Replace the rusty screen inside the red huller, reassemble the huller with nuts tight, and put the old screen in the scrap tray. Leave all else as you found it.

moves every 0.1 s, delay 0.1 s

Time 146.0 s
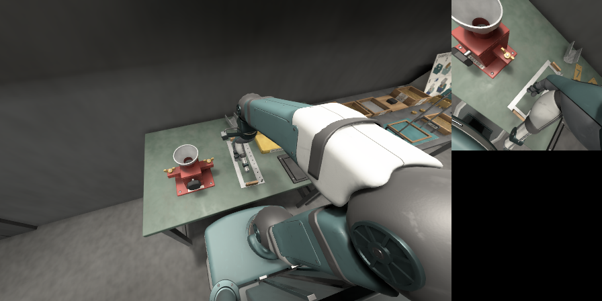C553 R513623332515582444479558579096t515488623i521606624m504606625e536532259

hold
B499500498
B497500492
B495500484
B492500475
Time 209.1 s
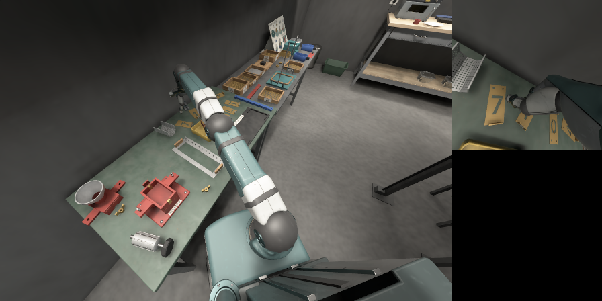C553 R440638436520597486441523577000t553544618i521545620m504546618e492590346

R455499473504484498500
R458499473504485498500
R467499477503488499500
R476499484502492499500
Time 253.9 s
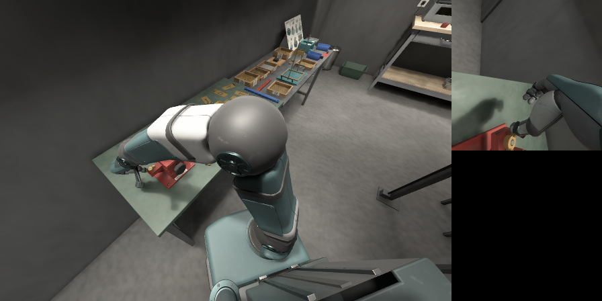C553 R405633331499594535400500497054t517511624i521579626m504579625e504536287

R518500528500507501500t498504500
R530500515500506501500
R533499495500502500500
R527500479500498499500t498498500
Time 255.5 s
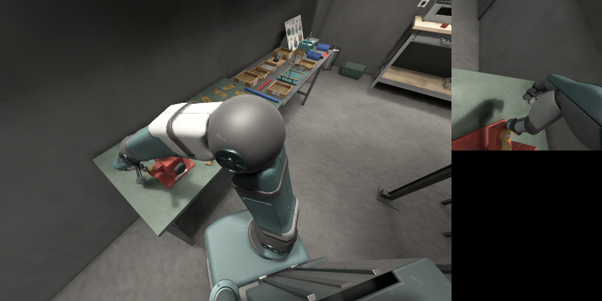C553 R407633334500594535400501500053t525512625i521579626m504579625e503536288

R498502506501500501500t485508499
Rt483508499
R497503502t482507499
Rt480507499
R497503500t482509499i500494500m500494500
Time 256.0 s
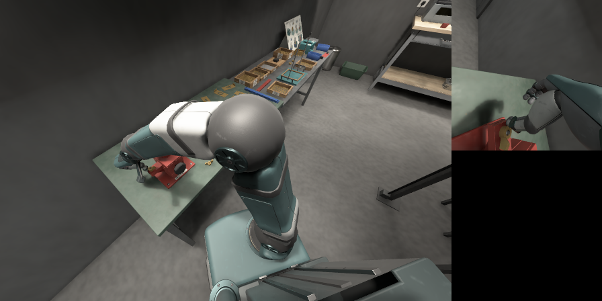C553 R407633335501594534400501501050t527514624i521579626m504579625e503536289

R498502493501497501500t486513500i500488500m500488500
R500501487501496501500t488512501i500488500m500488500
R501497487t491512500i500493500m500495500
R502491491t495505499i500495499m500497499
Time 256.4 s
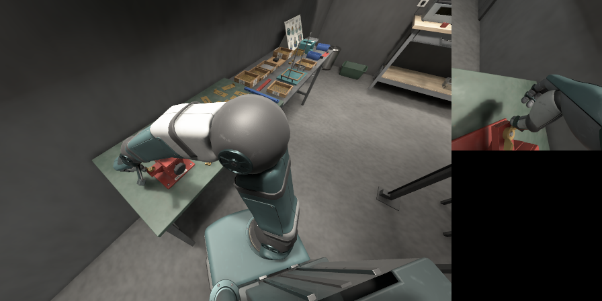C553 R408633331500594534400500499031t519522625i521568626m505568626e505536287

R503483494t499517495i499487496m500493498
R505476497t502526490i499481493m500489496
R512468499500501500500t499499501i500504501m500501501
R520462501499504500500
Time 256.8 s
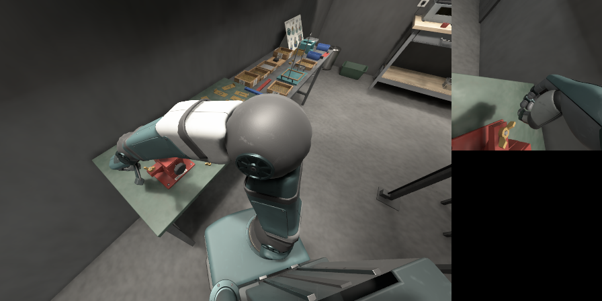C553 R409625330499594535400500498000t517542619i520553621m505560623e509534285

R529460506497507501500
R535463511496510501500
R540469515495513501500
R543475518494515501500
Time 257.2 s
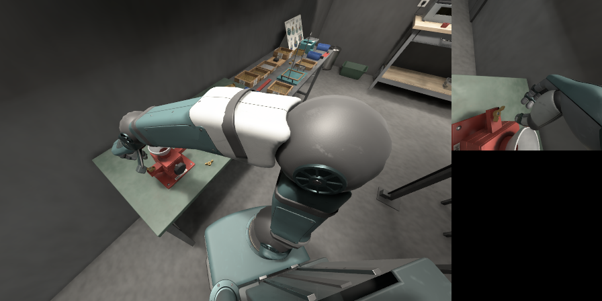C553 R422609332501595531400498509023t515528625i521566625m504566626e523531279

R543482520494516501500
R543489520494517501500
R542496520494517502500
R541502519495518502500
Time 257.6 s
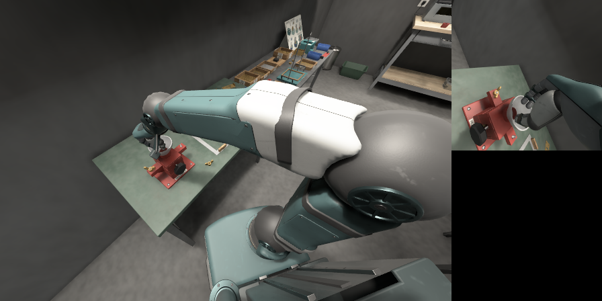C553 R439603339505597522405498533024t515528625i521566625m504566626e535531273

R540508518495518502500
R539513517495518502500
R538519516495518502500
R537525516495518502500
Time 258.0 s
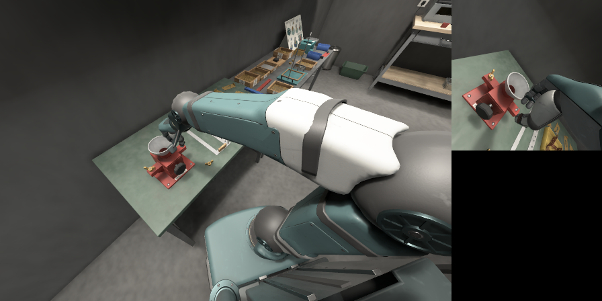C553 R455606345505599512417498556024t515528625i521566625m504566626e540531267

R535532516495517502500
R533538515496517503500
R528543514497515503500
R524546513497513502500
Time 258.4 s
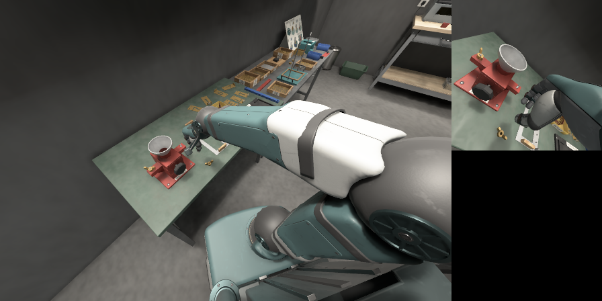C553 R467618349503600505431499572024t515528625i521566625m504566626e539532266

R519548513497510501500
R514546512498509501500
R511537509499506501500
R507526506500504501500
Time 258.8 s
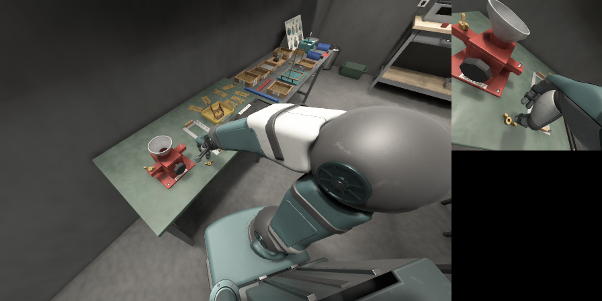C553 R475640354501600500445501583024t515528625i521566625m504566626e532531274

R504513503
hold
R501500500500500500500
hold
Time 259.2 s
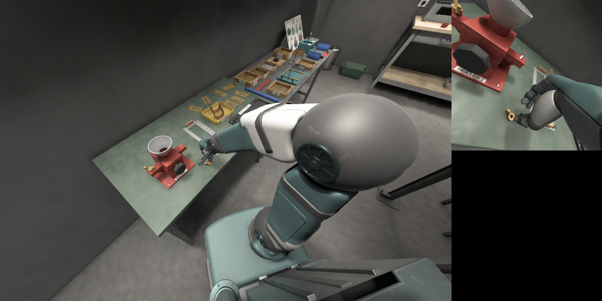C553 R476645355500600500447500585024t515528625i521566625m504566626e529531280

R500501500
R501509500
R501518500
R500524501
R500526501
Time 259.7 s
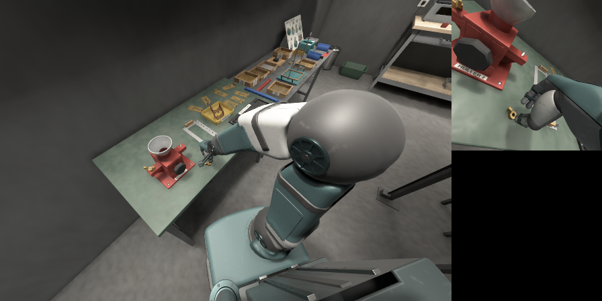C553 R476648355500600500447500585024t515528625i521566625m504566626e527531283

R501523500
R501517500
R500509500
R500503500
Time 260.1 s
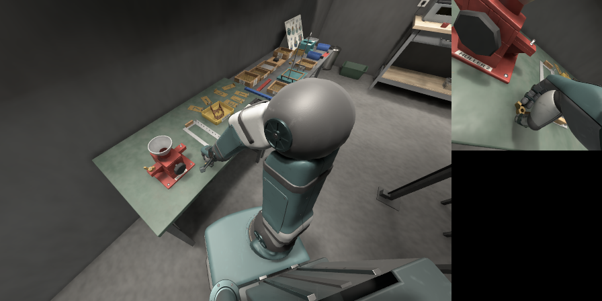C553 R477658356500600500447500585024t515528625i521566625m504566626e522533291

hold
hold
R500500500t500507500i500495500m500495500
R500501500
Rt500507500i500495500m500494500
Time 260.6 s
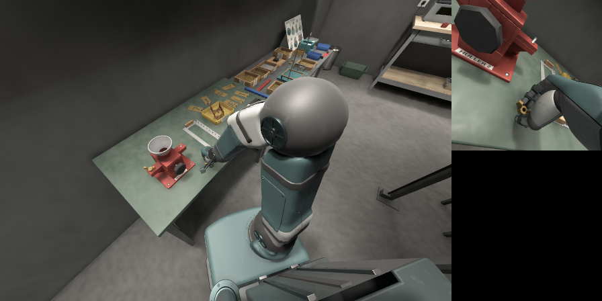C553 R476659356500600500447500585022t515529625i521565625m504565626e521533291

Rt500505500i500495500m500494500
Rt500502499i500499499m500499499
Rt501509497i500495498m500498498
Rt502517494i500491497m500496498
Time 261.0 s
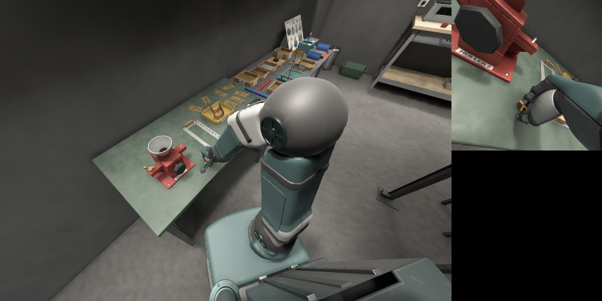C553 R476659356500600500447500585012t515533625i521561626m504560626e521533292

Rt502521492i499488496m500494497
Rt501513495i499492497m500495498
R500499500t501512496
R500496500
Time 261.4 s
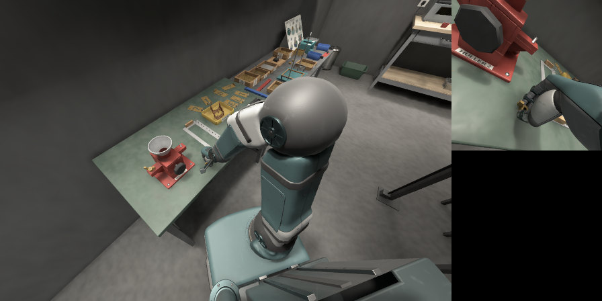C553 R476659356500600500447500585009t515536624i521560625m504561625e521533292

R499488501
R497478502
R490468505500498500500
R482461508500497500500
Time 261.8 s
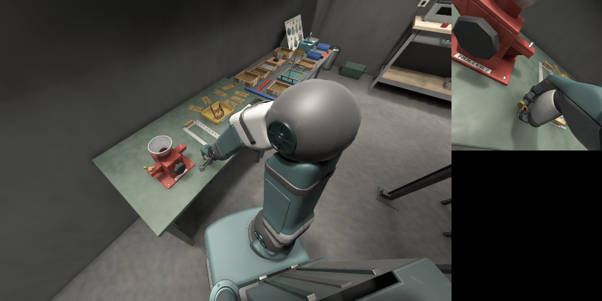C553 R476654356500600500447500585010t515536624i521560625m504561625e524532288

R474459511500496500500
R469461512500495500500
R465464512500494500500
R463467512500494500500
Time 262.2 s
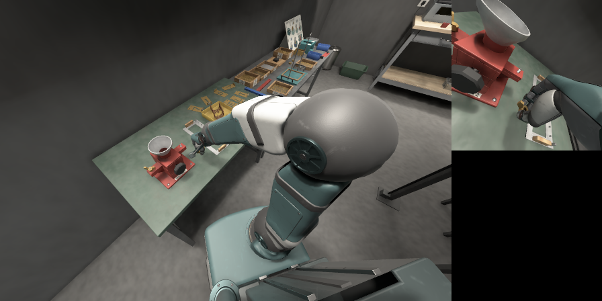C553 R466638360500600500442500581010t515536624i521560625m504561625e526531282

R461470511500494500500
R462475509500495500500
R467483506500496501500
R475491503500497501500
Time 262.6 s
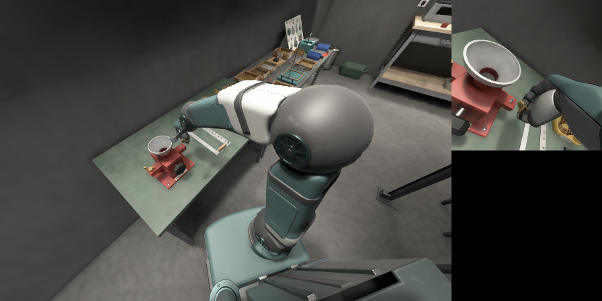C553 R451625365501600500435501576010t515536624i521560625m504561625e523532286

R486496502
R495499500
hold
hold
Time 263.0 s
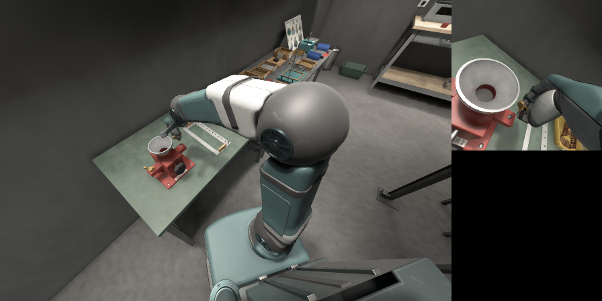C553 R444623366500600500433500574010t515536624i521560625m504561625e520532288

R500511499
R501521498
R501523498
R501519499
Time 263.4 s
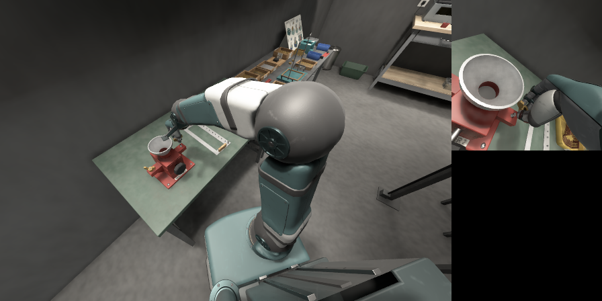C553 R444627366500600500433500574010t515536624i521560625m504561625e519533289

R500515499
R500513500
R500507500
hold
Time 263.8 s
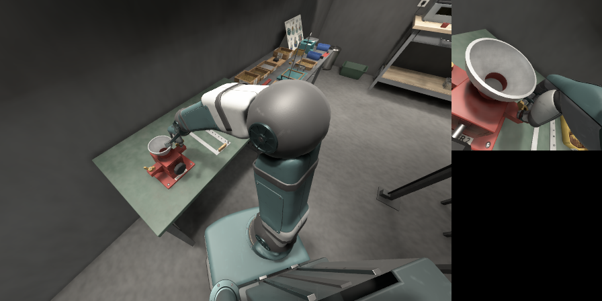C553 R444634365500600500433500574010t515536624i521560625m504561625e517534292

hold
Rt501514495i500491497m500494497
Rt500511497i500493498m500495498
R501500500t500504499i500498499m500498499
Rt500499500i500501500m500501500
Rt500497500i499503500m500504500
Rt500495500i499505500m500505500
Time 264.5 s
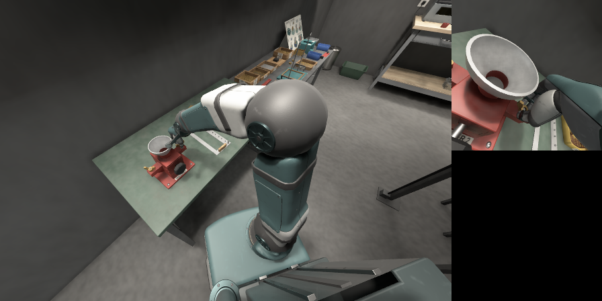C553 R444635365500600500433500574012t515535624i521561625m504561625e516534292

R501500501499503502500t500481500i500518500m500516500
R501499503498507504500t500482500i500518500m500515500
R501499505497510506500i501511500
R502498505496512507500
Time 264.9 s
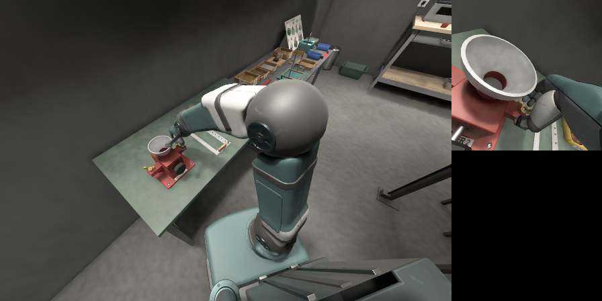C553 R444634366497600498437499577041t515520624i521576625m504575625e516534292

R503498505496512507500
R503498505496512508500
R502498506496513508500
R502498506495513508500
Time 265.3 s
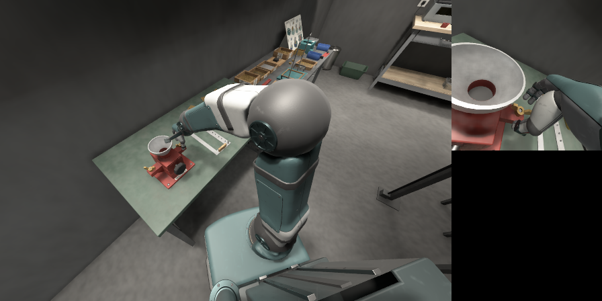C553 R445634368486599494451498587050t515515624i521579625m504579625e517534292

R503498505496512508500
R503499505496511507500
R502499504497509506500
R500499503498507505500
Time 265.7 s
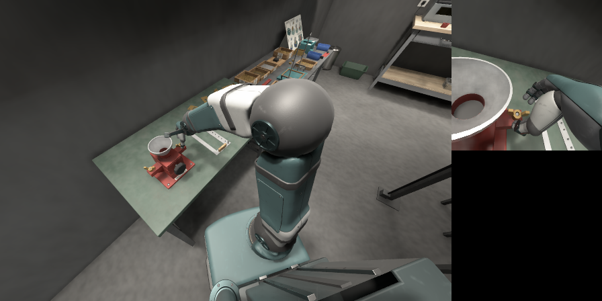C553 R445633370473596492468499595050t515515624i521579625m504579625e518533292

R489499500499502503500
R478500500499497501500
R476501509
R483501519500500500500
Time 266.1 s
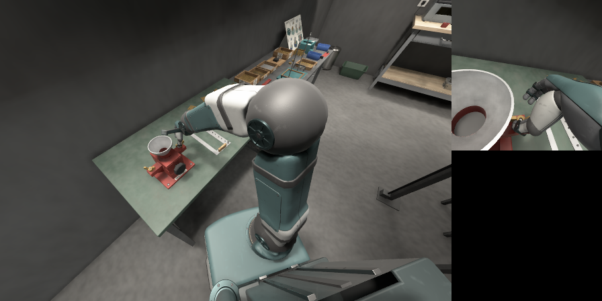C553 R441633370469594490471500596051t514513624i521579625m504579625e516534293

R499500527500503500500t502503500
R515500529500506500500
R529500516501507501500t500504500
R535500499501506501500t499504500
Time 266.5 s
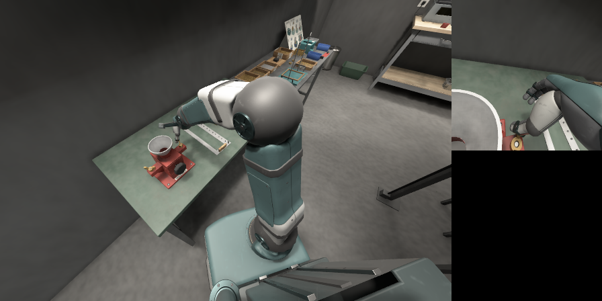C553 R439633380469595491475501597052t517512624i521579625m504579625e513536299

R527500480500502500500t498502500
R513501469500498499500t497500500
R492501468500494499500
R475500475500492500500t499497500
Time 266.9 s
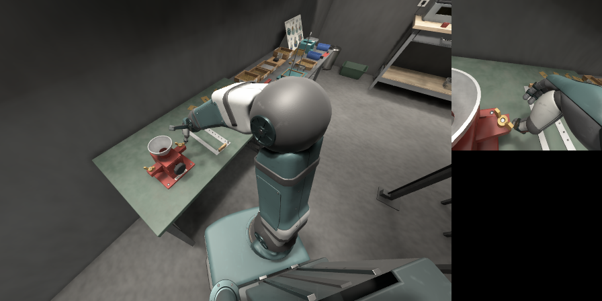C553 R449633374468594493478500598046t516518624i521579625m504579625e519533292

R466500492500493500500t500495500
R466500509500496500500
R479500525500500500500t503497500
R495501533500504500500t504500501
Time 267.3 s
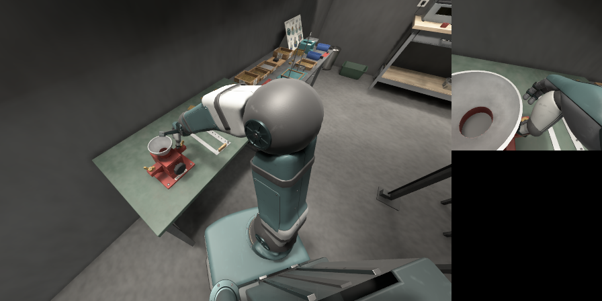C553 R438633370469595490469500595052t512513624i521579625m504579625e515535294

R516500529500507500500t503502501
R530500519500508500500t501504500
R535500500500506500500t499505500
R530500483t497504500
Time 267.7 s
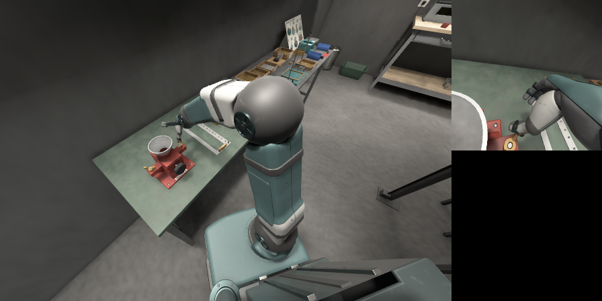C553 R440633380468594491476501597054t518511625i521579625m504579625e514536299

R514500471501498500500t496501500
R496501467500495500500t496499500
R477501475500493500500t497497500
R466501488500492500500t499496500
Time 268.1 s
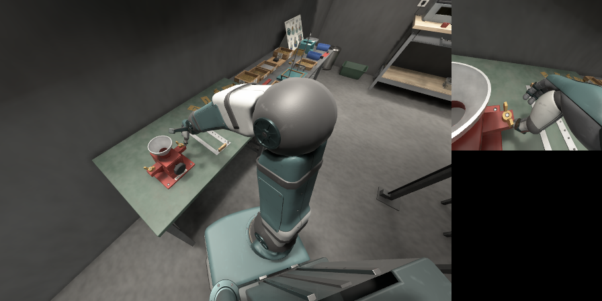C553 R448633371468594492476500597046t514518624i521579625m504579625e519533292

R467501507t501496500
R475500523500499500500t503497500
R494500532500504500500t504500500
R513500531500507500500t504502500
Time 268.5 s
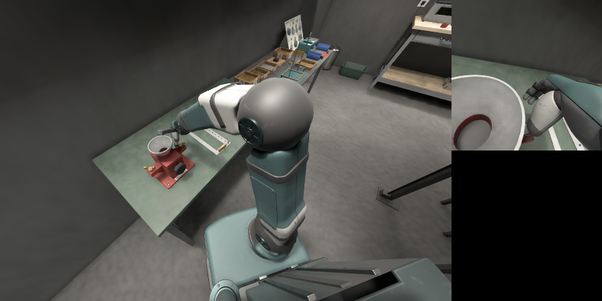C553 R436633373469595490470500595053t512511624i521579625m504579625e513536297

R529499519500507501500t502504500
R535500504500506500500
R530500485t497503500
R518501472500499500500
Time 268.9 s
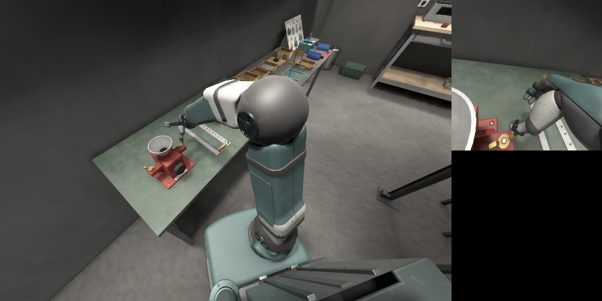C553 R445633381468594493479500598050t519514625i521579625m504579625e515536298

R498501468500495500500t496500499
R480500472500493500500t498498500
R469500488500493500500
R468501503500495500500t501496500
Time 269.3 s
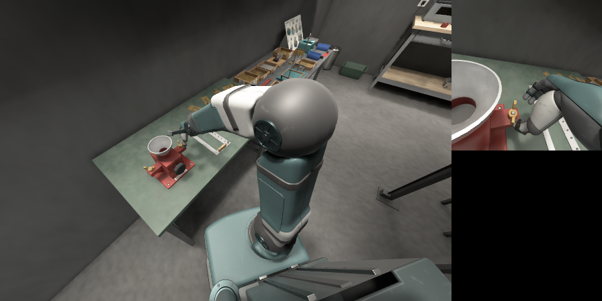C553 R446633369468594491474500596047t513518624i521579625m504579625e518533291

R477501513t502497500
R489500517500501500500t503499500
R499499516500502500500t504502500
R503500513500503501500t504505500
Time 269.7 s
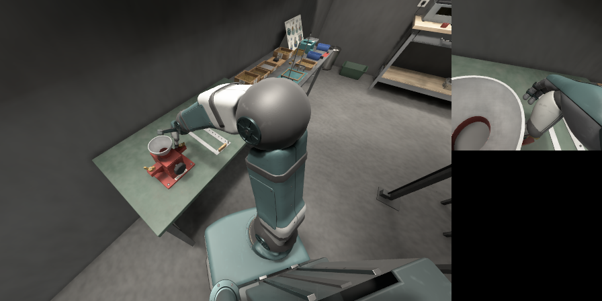C553 R437634373469595490470500595055t513509624i521579625m504579625e513535297

R504499508t503509500
R503499504t501513500
R504499503t499515500
R505499504500501500500t498517500
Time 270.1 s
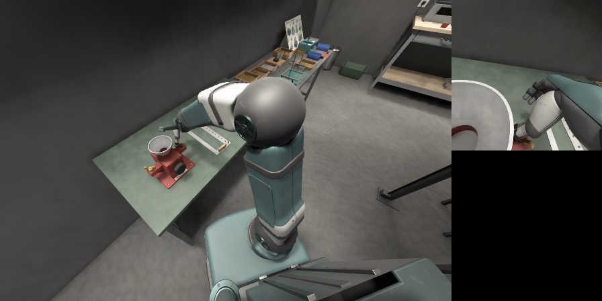C553 R438634376468594491472500596060t518504624i521579625m504579625e513536298

R504498505t496518500
R502498504t493519499
Rt491521499
Rt490522498
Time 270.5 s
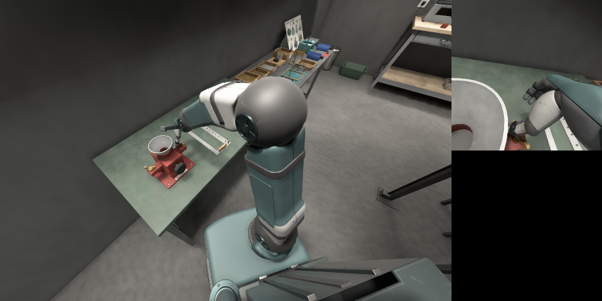C553 R440634377468594491474500596058t522506625i521579625m504579625e513536298

Rt488523497
Rt487524497
Rt486526496
R500498502t485527496
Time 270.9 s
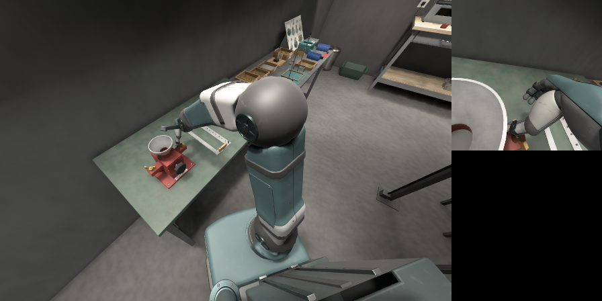C553 R440634377468594491474500597057t522508625i521579625m504579625e514536298

R501498504500500500500t484528495
R502497506t484528495
R501497507t483529494
R500497505t481531493
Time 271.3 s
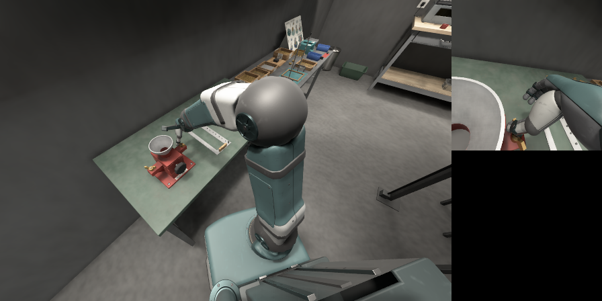C553 R441634378468594491475500597057t523508625i521579625m504579625e514536299

Rt479534493
R499496503500499500500t479536492
Rt479537492
Rt479539491
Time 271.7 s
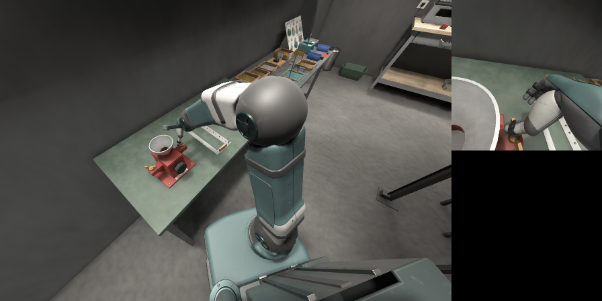C553 R442634378468595492476500597059t525506625i521579625m504579625e514536299

Rt479540491
Rt478542490
Rt478543490
R495496502t478544489
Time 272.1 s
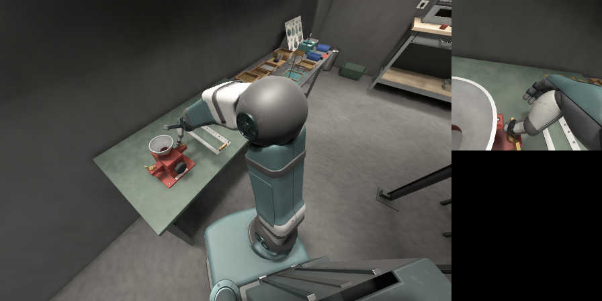C552 R443634379468595492476501597059t527505624i521579625m504579625e515536300

Rt478545488
hold
R496496502t478545487
hold
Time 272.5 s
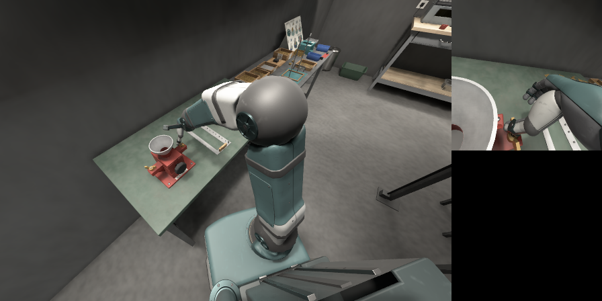C552 R442634379469595492476501597058t527506624i521579625m504579625e514536300

R494496500
R489495493500496501500
R487493489500495501500t478543488
R490490491t480540488
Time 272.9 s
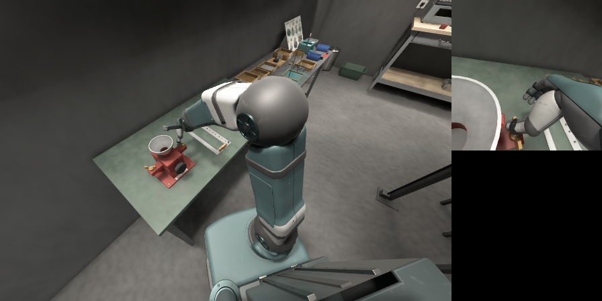C553 R441634377468594491475501597053t523511624i521579625m504579625e514536299

R494483495t483534488
R496474498t485530489
R497464499t487527490
R497460500t490517494
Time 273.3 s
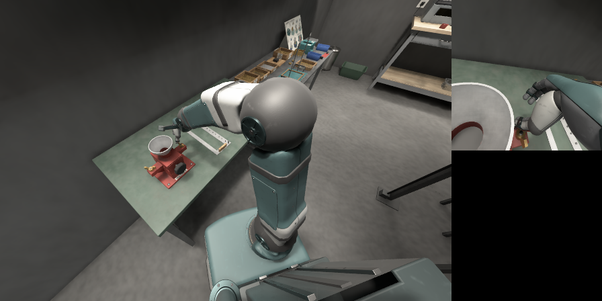C553 R439631374468594490473501596042t514523623i521579625m504579625e516534295

R496459497500498499500t506480507
R497459497t512471509
R499463498t511475506
R499470499t507487502
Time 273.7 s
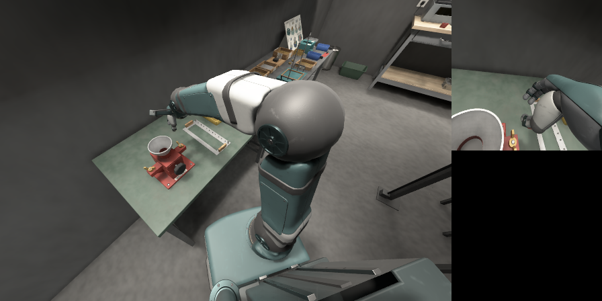C553 R438613373468594490471500596037t508528622i521579625m504579625e520533289

R500480500
R501491501
hold
hold
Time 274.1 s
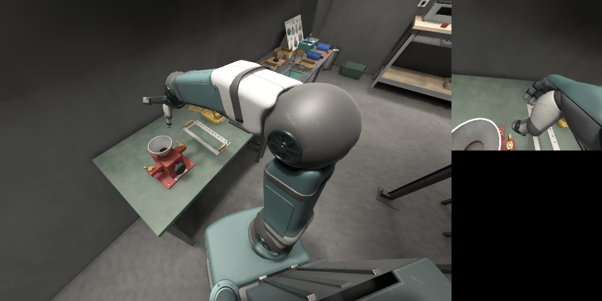C553 R438604373469594490471500596049t515515624i521579625m504579625e522532287

hold
hold
hold
hold
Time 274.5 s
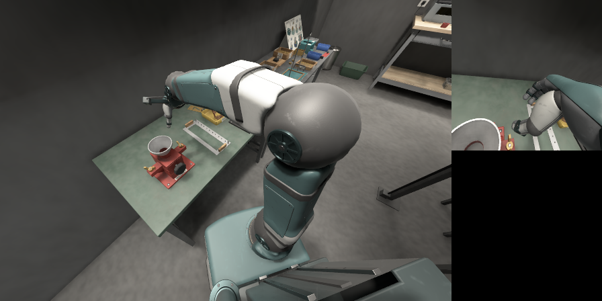C553 R438604373469594490471500596050t515515624i521579625m504579625e522532287

hold
hold
hold
hold
